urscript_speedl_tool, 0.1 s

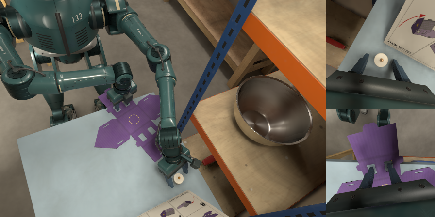R -41 812 487, 0 100 1, 73 0 68, 38. L 188 805 195, 32 89 -34, -73 0 -68, 66. Base. Camera 824, 14 85 51, 99 -16 0

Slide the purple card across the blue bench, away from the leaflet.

speedl(in_tool([0.000, 0.000, 0.000, 0.00, 0.00, 0.00]), a=5) # right
rq_move(167) # right
speedl(in_tool([0.019, -0.003, 0.008, 0.00, 0.00, 0.00]), a=5) # left
rq_move(103) # left
set_base([0.000, 0.000, 0.00])
